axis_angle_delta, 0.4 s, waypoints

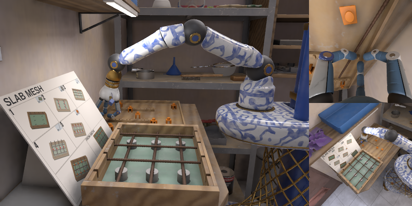R 723 27 48, 27 -14 -95, 94 -19 30, 18, tips 0 -19 132, 14 8 131, -14 8 131. Base. Camera 448 1049 390, 5 -96 -26, -100 -5 1

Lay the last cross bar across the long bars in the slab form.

position: 0.0 0.1 -3.0; gripper: 2.1; thumb: 0.0 0.0 0.1; index: 0.2 0.1 0.2; middle: -0.2 0.2 0.2
